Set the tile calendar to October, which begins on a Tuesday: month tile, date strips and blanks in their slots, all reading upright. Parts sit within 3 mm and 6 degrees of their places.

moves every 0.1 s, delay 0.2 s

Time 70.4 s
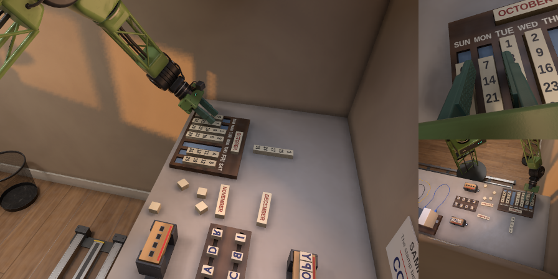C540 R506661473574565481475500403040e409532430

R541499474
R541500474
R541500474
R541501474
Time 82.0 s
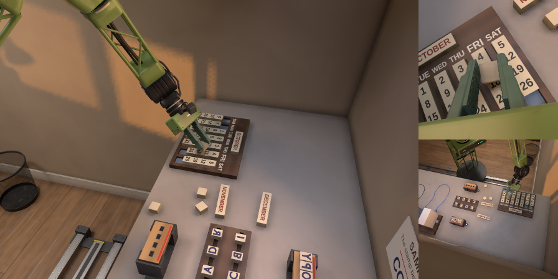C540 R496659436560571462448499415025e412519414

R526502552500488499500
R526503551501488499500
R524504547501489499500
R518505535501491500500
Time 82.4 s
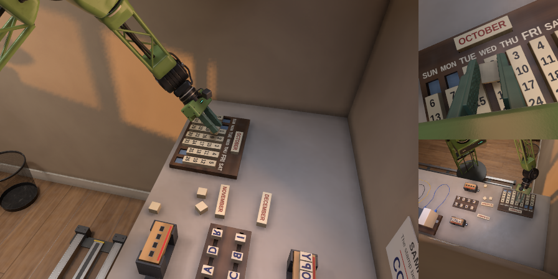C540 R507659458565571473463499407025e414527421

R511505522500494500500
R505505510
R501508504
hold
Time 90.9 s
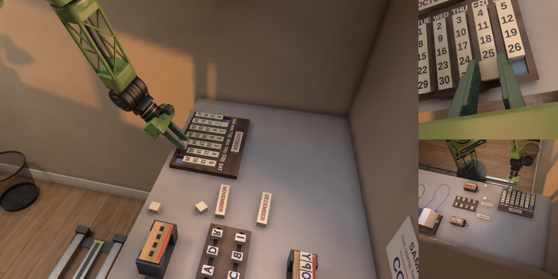C540 R478663440568571482475500403025e403512416

hold
hold
hold
R500503500
R501507500
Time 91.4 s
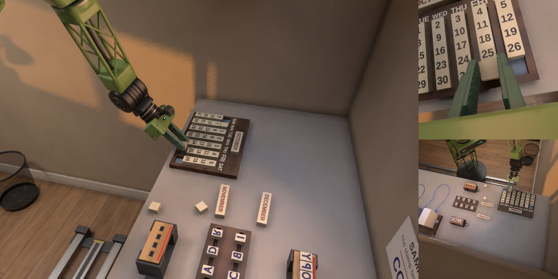C540 R478663440568571483475500403025e403513416

R501509500
R501507500
R500506500
R500506500
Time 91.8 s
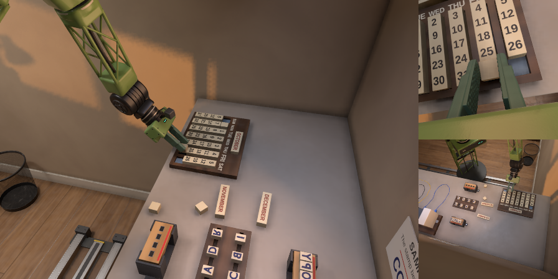C540 R478666440568571482475500403025e404514417

R500505500
R500504500
R500503500
R500502500
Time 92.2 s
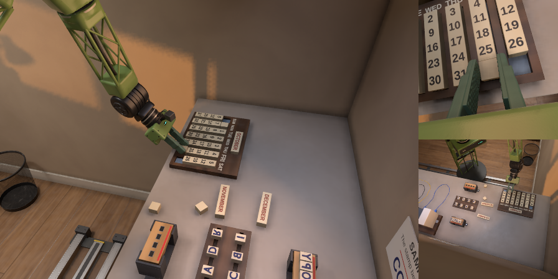C540 R478668440568571483475500403025e405516418

R500501500
hold
hold
hold
R500500500500500500510
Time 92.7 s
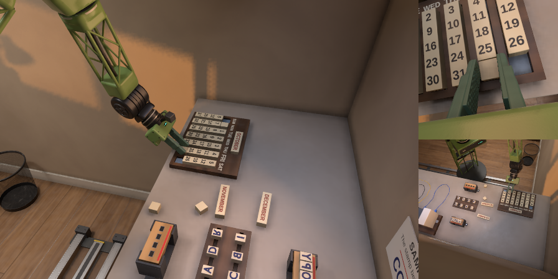C540 R478669440568571483475500403025e405517419

R500500500500500500506
hold
hold
hold
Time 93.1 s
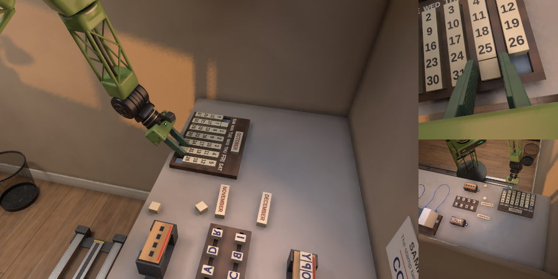C540 R478669440568571483475500403031e405517419

hold
R500492500
R500484499
R498483493
R496488486500500500508
R492491473500501501500
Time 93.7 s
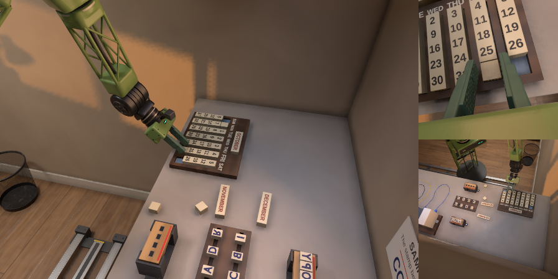C540 R478665440569571483475500403031e404514417

R489493461
R487497454501501502500
R486499452501502502500
R486500451500502502500
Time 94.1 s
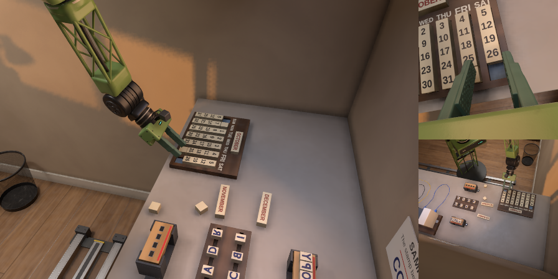C540 R475661429568571482474500403039e403508410

R486501452500502502500
R486503452500502502500
R486505452500502502500
R486507453
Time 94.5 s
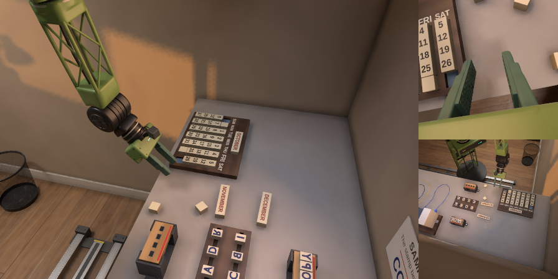C540 R468661409565573482472501404039e405503401

R488510456500501502500
R491512467
R494511480500501501500
R497507491
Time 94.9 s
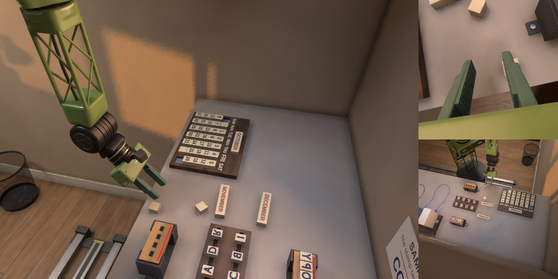C540 R462664389563575481471500404039e411502392

hold
R500500500
hold
hold
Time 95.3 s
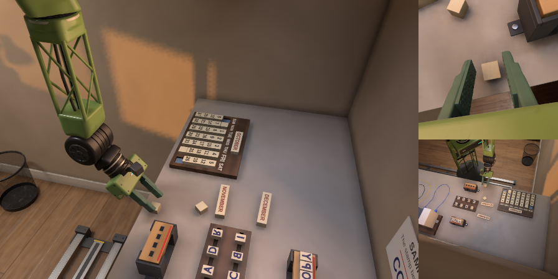C540 R461667383563575480470500405039e414504391

hold
R500504500
R500508500
R500511500
R500509500
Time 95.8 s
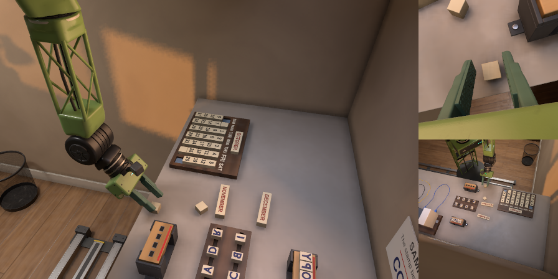C540 R461667383563575480470500405039e415504391

R500507500
R500505500
hold
hold
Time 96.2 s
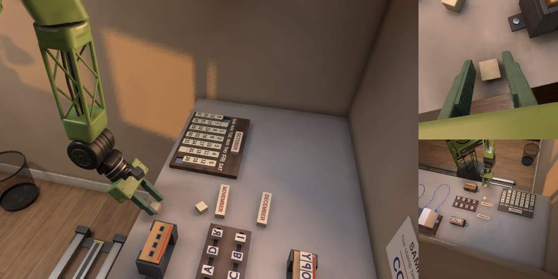C540 R461671383563575480470500405039e418508393

R500500500500500500475
hold
hold
hold
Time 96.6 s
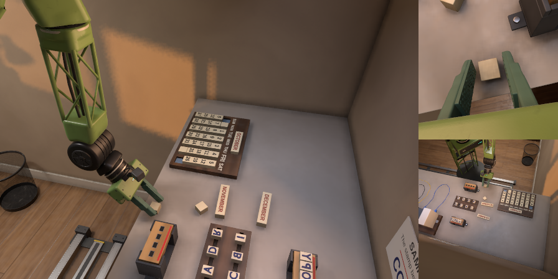C540 R461672383563575480470500405038e418509394

hold
hold
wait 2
R500490500
R500481501
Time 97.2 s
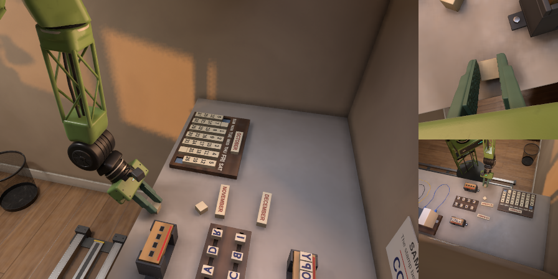C540 R461672383563575480470500405025e418509394

R501477506
R505480514
R508483527500499500500
R511486539
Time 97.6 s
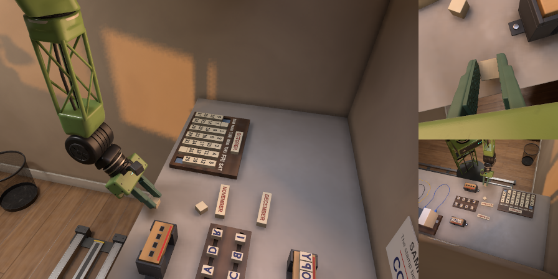C540 R461666384563575480470500405025e413503391

R514492547500498500500
R514496549500498500500
R514499549500498500500
R514501548
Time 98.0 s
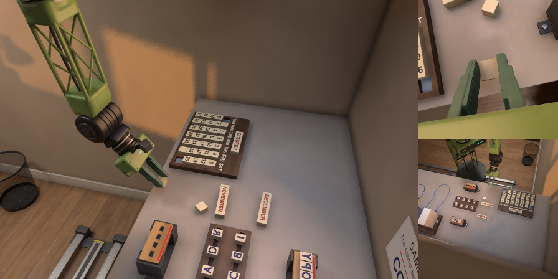C540 R466660399563576481471500404025e406500395

R514503547500498499500
R513503544
R510504533501498500500
R507504520
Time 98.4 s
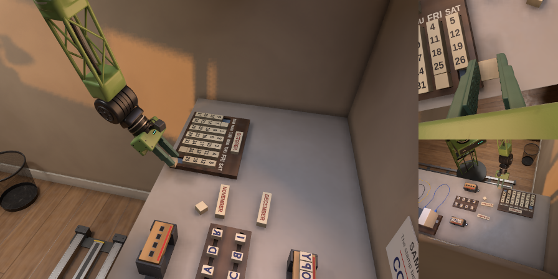C540 R472660420563575482473500404025e403504404

R503505509
R500506504
R500505500
hold
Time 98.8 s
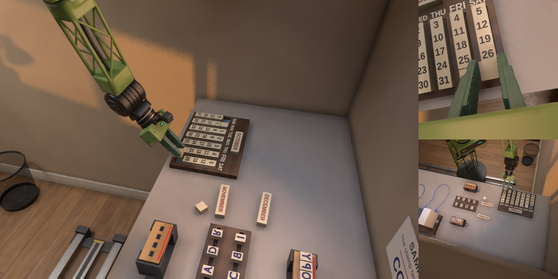C540 R475662430563576484475500403025e404507409

hold
hold
R500504500
R500507500
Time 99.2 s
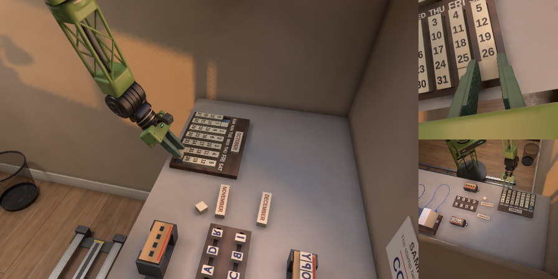C540 R475663430564576484475500403025e404508409

R500508500
R501507499
R501506499
R500506500
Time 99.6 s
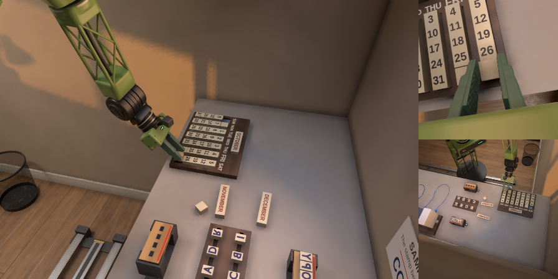C540 R475666430564576484475500403025e406510410

R499505501
R500505500
R501503500
R500502500
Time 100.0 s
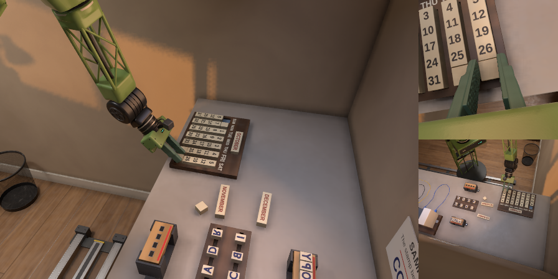C540 R475669430564576484475501403025e407512412

hold
hold
hold
R500500500500500500510
R500500500500500500506
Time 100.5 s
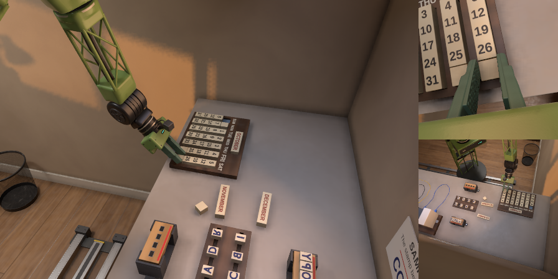C540 R475669430564576484475500403025e407513412

hold
hold
hold
hold
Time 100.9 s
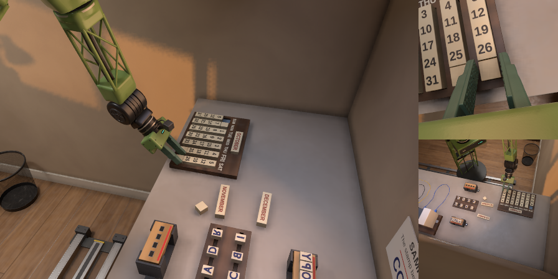C540 R475669430564576484475500403031e407513412

R500492500
R500484499
R502483494500502500500
R505488488500505500508
R509491477500510499500
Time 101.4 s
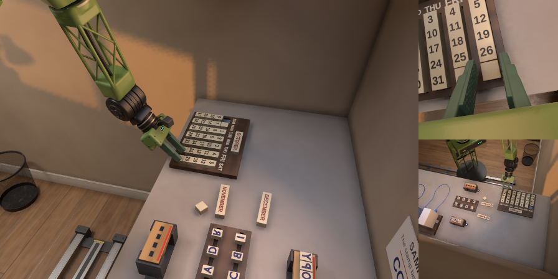C540 R476664429563576483474500403031e405509409

R512492466499514498500
R515496460499516498500
R516498459499516499500
R515499458499517499500
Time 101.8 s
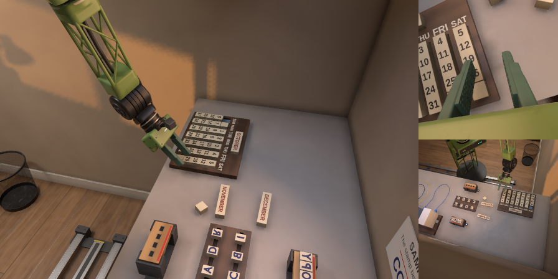C540 R480661418561574473460501409039e407508405

R515500458499517499500
R515502459498517498500
R515504459498517498500
R514508460499516499500
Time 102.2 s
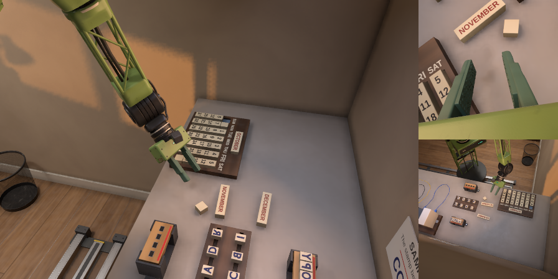C540 R486661400554573458439501421039e414508399

R513509462499515499500
R510511472499511499500
R506511483499507499500
hold
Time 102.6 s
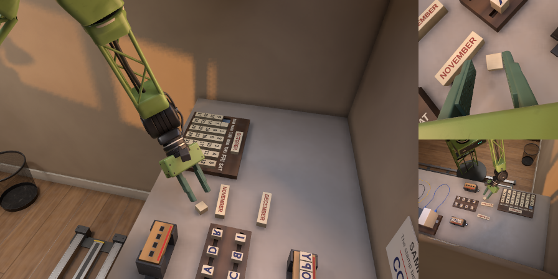C540 R491664383544571446422501437039e423513393

R501502498499501500500
hold
hold
hold
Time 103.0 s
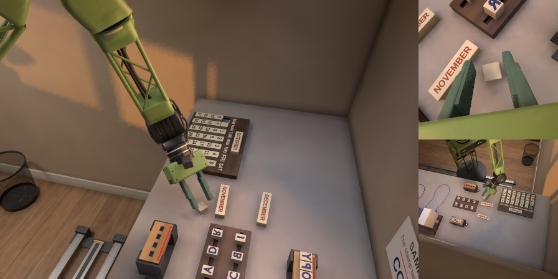C540 R492667381542571443419500441039e427516392

R500504500
R500508500
R500510500
R499509500
R500507500
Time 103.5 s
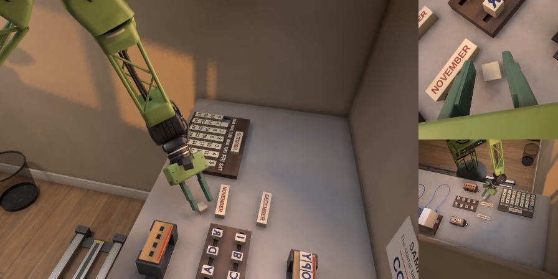C540 R492669380542571443420500441039e428518393

R500505500
hold
hold
R500500500500500500475
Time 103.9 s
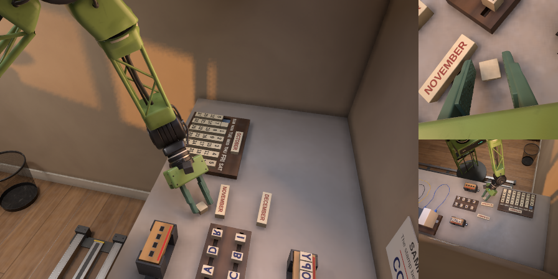C540 R492671380542571443420500441039e429519394

hold
hold
hold
hold
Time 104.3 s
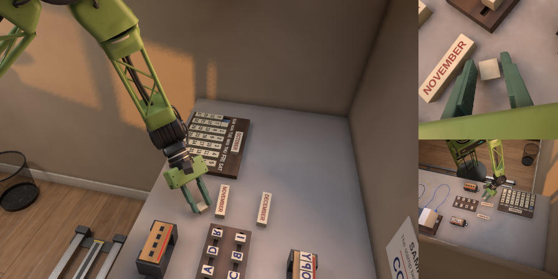C540 R492672380542571443420500441026e430520394

hold
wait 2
R500490500
R500481501
R501476507500499500500
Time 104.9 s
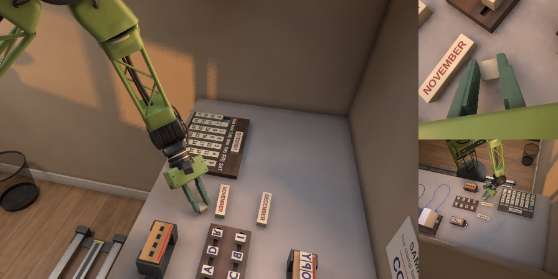C540 R492672380542571443420500441025e430520394

R504479517500497500500
R508483532500494500500
R511487546500491500500
R513492555500489500500
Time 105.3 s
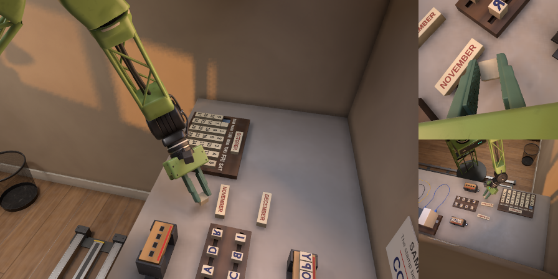C540 R493663384543571444421500439025e425514392

R513496557500489500500
R513499557500489499500
R513500557500489499500
R513501556500489500500
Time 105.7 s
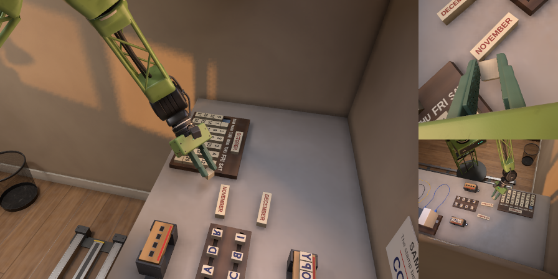C540 R498659405550571450430500429025e420515401

R513500557501489500500
R514500557501489500500
R513500557500488500500
R513501557500488499500
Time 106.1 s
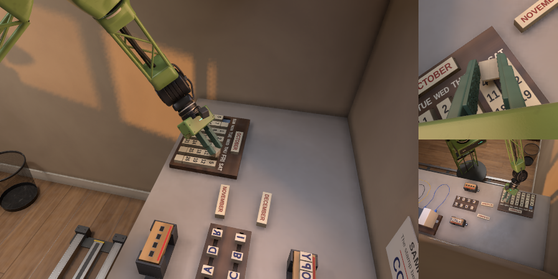C540 R504659430558571459442500418025e417521411

R513500557501489499500
R514501557501489500500
R513502557500489500500
R512503556500489500500
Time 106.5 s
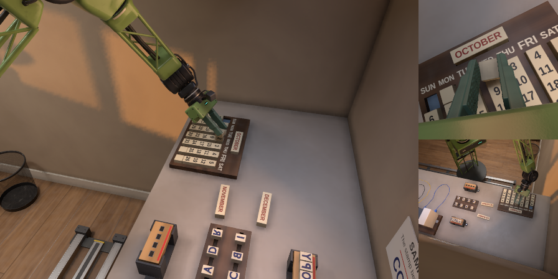C540 R510659454564570469456500410025e416528420

R512504552501490499500
R509504539501492499500
R506505524500495500500
R503506510500497500500
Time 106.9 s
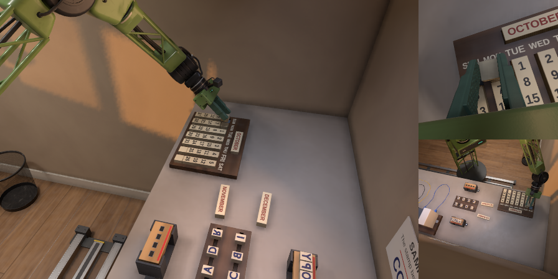C540 R516660477568571479470500405025e416537429

R501506503
R500504500
hold
hold
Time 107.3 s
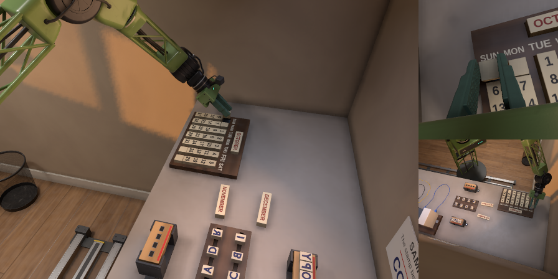C540 R518663484569570482475500403025e416541432

hold
R500503500
R501507500
R500509500
R500508500
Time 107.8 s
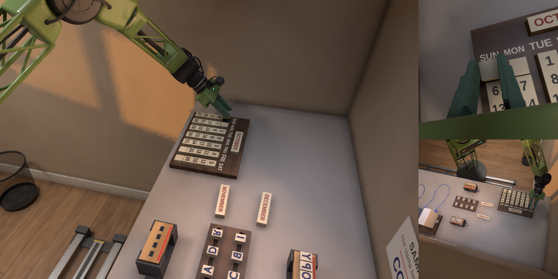C540 R518663484569570482475500403025e417541432

R499506500
R500506500
R500505500
R500504500
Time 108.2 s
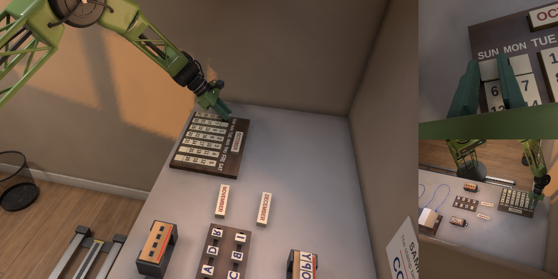C540 R518667484569570482475500403025e417544433

R500503500
R500502500
hold
hold
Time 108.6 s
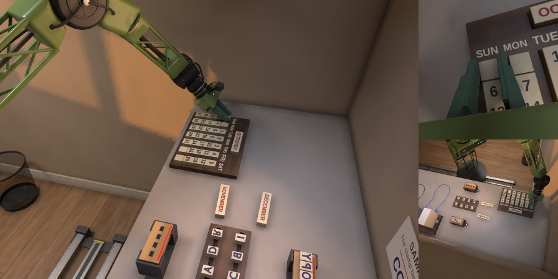C540 R518668484569570482475500403025e418544433

R500500500500500500510
R500500500500500500506
hold
hold
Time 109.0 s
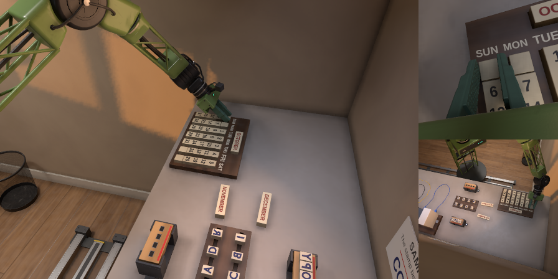C540 R518669484569570482475500403030e418545433

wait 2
R500495500
R499488499
R497477497
R495468496500500500540
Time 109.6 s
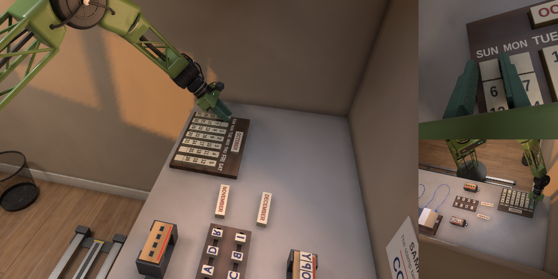C540 R518667484569570482475500403031e418544433

R491463493500500500540
R487461489500500500540
R483461485500500500540
R480461482500500500540
